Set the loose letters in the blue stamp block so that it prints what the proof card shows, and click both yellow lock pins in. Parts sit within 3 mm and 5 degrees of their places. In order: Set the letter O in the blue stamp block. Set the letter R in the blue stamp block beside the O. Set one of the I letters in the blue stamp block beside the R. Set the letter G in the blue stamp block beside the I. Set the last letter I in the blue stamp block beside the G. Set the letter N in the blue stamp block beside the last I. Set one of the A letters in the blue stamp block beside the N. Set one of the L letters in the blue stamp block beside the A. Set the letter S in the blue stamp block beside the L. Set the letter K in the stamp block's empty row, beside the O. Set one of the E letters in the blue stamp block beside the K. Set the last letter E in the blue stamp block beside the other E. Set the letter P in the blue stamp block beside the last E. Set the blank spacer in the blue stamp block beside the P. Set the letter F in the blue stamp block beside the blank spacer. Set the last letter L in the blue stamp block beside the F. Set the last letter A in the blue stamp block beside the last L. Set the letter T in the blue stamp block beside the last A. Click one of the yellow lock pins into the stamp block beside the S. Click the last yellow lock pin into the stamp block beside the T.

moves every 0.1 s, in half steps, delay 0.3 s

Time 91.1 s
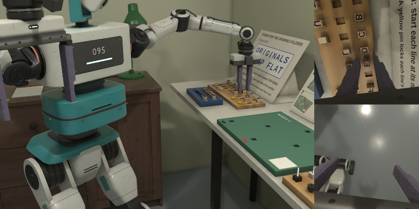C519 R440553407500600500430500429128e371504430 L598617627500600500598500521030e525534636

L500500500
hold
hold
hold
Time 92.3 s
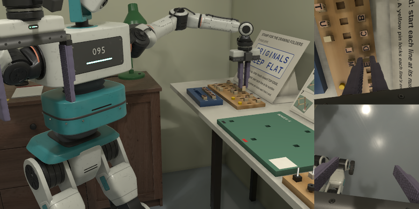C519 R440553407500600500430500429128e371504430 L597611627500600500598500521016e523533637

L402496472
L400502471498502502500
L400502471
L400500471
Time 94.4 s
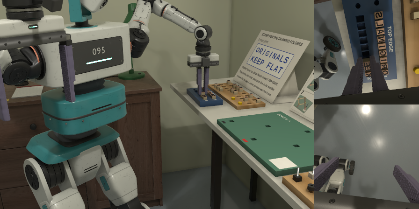C519 R440553407500600500430500429128e371504430 L548613612499600500598501519016e489513645

hold
L500502500500500500514
hold
hold
hold
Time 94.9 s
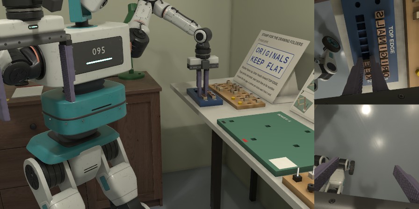C519 R440553407500600500430500429128e371504430 L548616612500600500598500519016e490514645

hold
hold
L504488498
L512470497
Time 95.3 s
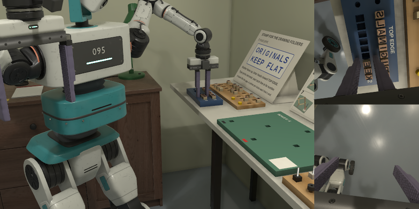C519 R440553407500600500430500429128e371504430 L548616612500600500598500519030e490514645

L530464492
L555472484
L575486481
L581496479500498500500
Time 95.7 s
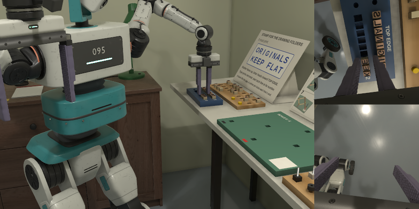C519 R440553407500600500430500429128e371504430 L550612611500600500598500519030e490514644

L583498476
L585500476
L585500476500498498500
L585500478
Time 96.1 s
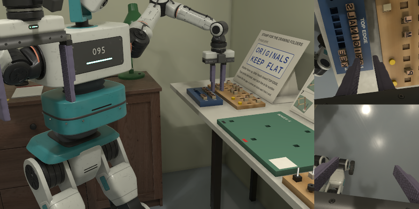C519 R440553407500600500430500429128e371504430 L568609606499600500598501520030e506519642

L577504481
L561510484
L541512489
L526514494
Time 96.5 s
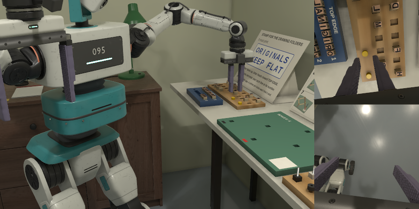C519 R440553407500600500430500429128e371504430 L586609602499600500598501521030e522529637

L514510497
hold
hold
L500500500500498500500
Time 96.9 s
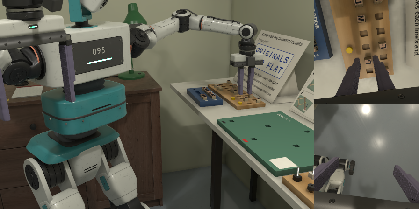C519 R440553407500600500430500429128e371504430 L593611600499600500598501521030e527535635

hold
hold
L500516498
L500530498
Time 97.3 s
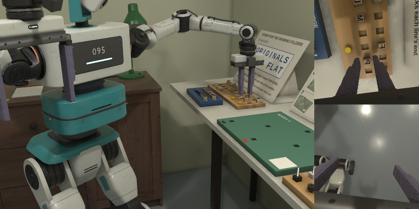C519 R440553407500600500430500429128e371504430 L593612600500600500598500521030e527535634

L500526500
L500512500
L498504500
hold
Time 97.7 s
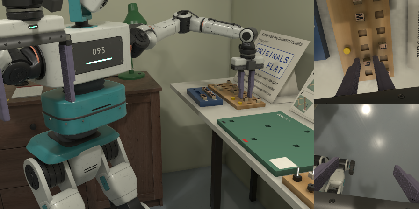C519 R440553407500600500430500429128e371504430 L593616600500600500598500521030e527536634

hold
L500500500500500500470
hold
hold
hold
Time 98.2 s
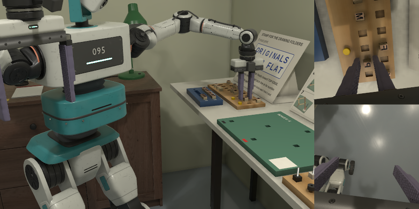C519 R440553407500600500430500429128e371504430 L593617600500600500598500521030e528536634

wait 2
L500498500
L500488500
L500474502
L492464503
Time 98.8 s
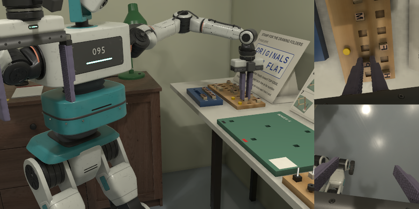C519 R440553407500600500430500429128e371504430 L593617600500600500598500521016e528536634

L482460505
L457466515
L432476527500502500500
L416486532
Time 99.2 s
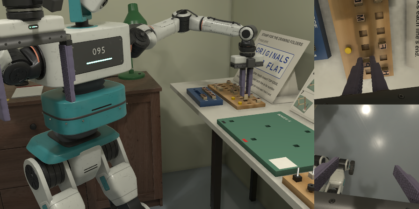C519 R440553407500600500430500429128e371504430 L592612600500600500598500521016e526534635

L410496532e420456529
L410500530
L412500532498502502500
L410500532
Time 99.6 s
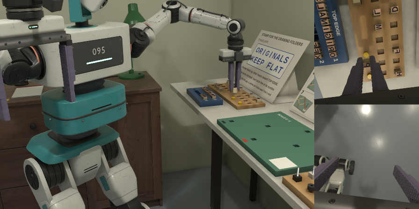C519 R440553407500600500430500429128e371504430 L579606605501600500598499521016e514523640

L412500530500502502500
L427500525
L447504520
L473510512
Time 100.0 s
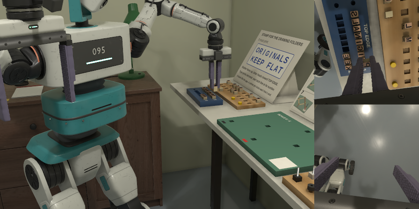C519 R440553407500600500430500429128e371504430 L559606612501600500598499520016e495516645

L492516505
L500512500
hold
hold
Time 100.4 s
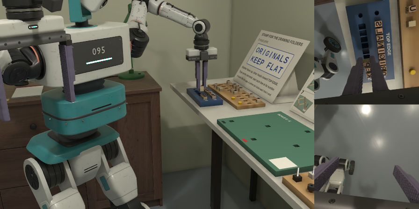C519 R440553407500600500430500429128e371504430 L547607616500600500598500519016e483513645

L502510500
L502522500
L502524502
L500520502
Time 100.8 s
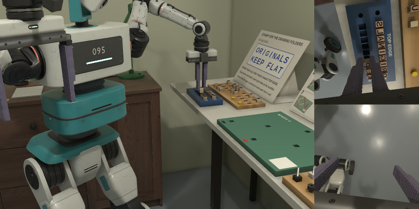C519 R440553407500600500430500429128e371504430 L547609616500600500598500519016e484513645

L500518500
L500518500
L500510500
hold
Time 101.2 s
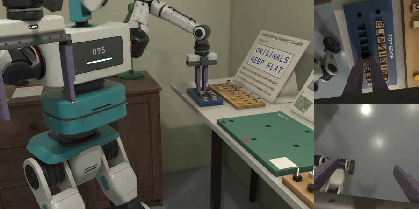C519 R440553407500600500430500429128e371504430 L547613616500600500598500519016e486514646

hold
L500502500500500500514
hold
hold
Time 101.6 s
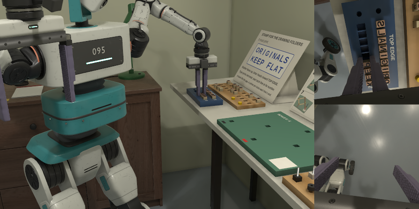C519 R440553407500600500430500429128e371504430 L547616616500600500598500519016e487515646

hold
L500500500
hold
L502488502
L509470507
L523464520
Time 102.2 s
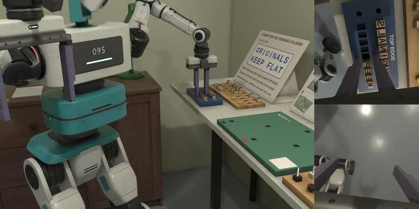C519 R440553407500600500430500429128e371504430 L547616616500600500598500519030e487515646

L542472535
L555486546
L562494552500498500500
L564500554
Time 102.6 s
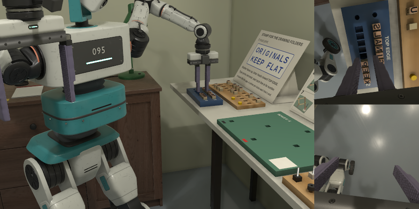C519 R440554407500600500430500429128e371504430 L551610619500600500598500519030e487515646

L562500554
L555504548502498500500
L545510539
L532514528502498498500
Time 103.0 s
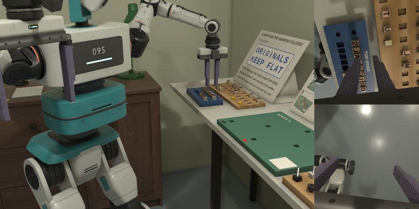C519 R440553407500600500430500429128e371504430 L562609629500600499598500520030e493518646

L519512517
L511510509
hold
hold
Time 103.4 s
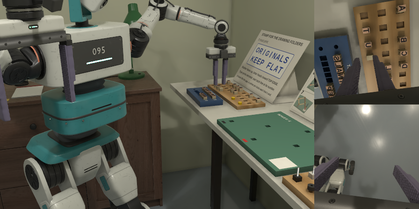C519 R440553407500600500430500429128e371504430 L572610638499600500598501521030e501522645

hold
L500514500
L500530500
L500526498
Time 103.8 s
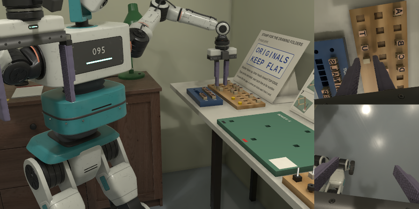C519 R440553407500600500430500429128e371504430 L574612639500600500598500521030e502523645

L500512498
hold
L500500500
L500500500500500500470
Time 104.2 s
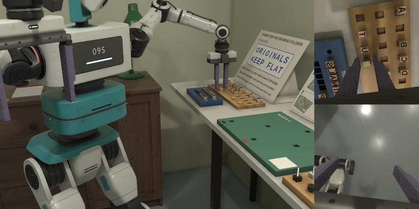C519 R440553407500600500430500429128e371504430 L574616639500600500598500521030e503524645

hold
L500500500
hold
L500498500
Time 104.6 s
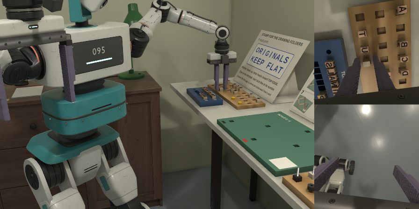C519 R440553407500600500430500429128e371504430 L574617639500600500598500521027e503524645

L500488500
L498474500
L494464496
L485462489
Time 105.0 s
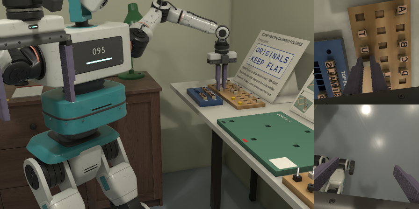C519 R440553407500600500430500429128e371504430 L574615639500600500598500521016e503524645

L464466476500502500500
L447476463
L437486458
L433496454498502502500
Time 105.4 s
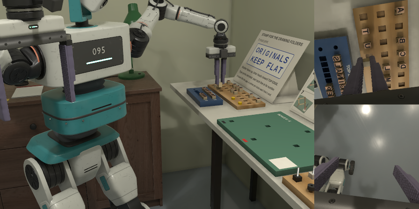C519 R440553407500600500430500429128e371504430 L571608637501600500598499521016e500521646

L433500452
L433502454
L445502462
L460504473498502502500
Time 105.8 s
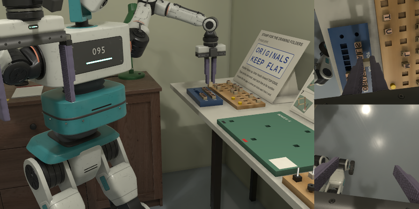C519 R440553407500600500430500429128e371504430 L557606628501600501598499520016e489516646

L479510485
L492516495
L500512498
hold
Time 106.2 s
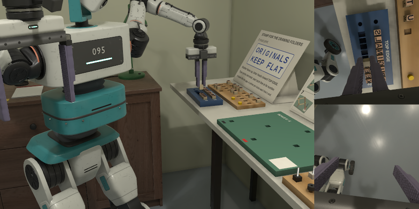C519 R440553407500600500430500429128e371504430 L546607620500600500598500519016e481513645

hold
hold
L498512500
L498522500
L500524500
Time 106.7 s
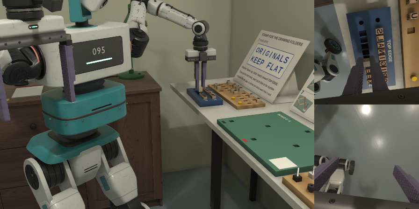C519 R440553407500600500430500429128e371504430 L546609620500600500598500519016e481514646

L502520500502500498500
L500520500
L500518500
L500510500
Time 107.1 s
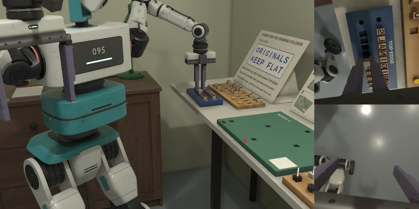C519 R440553407500600500430500429128e371504430 L546612620500600500598500519016e483514646

hold
hold
L500502500500500500514
hold
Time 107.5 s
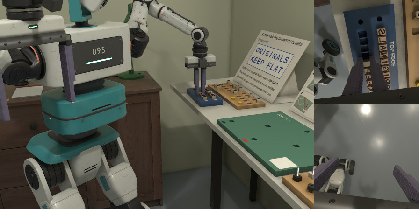C519 R440553407500600500430500429128e371504430 L546616620501600500598499519016e484515646

hold
hold
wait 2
L504488500
L512470499
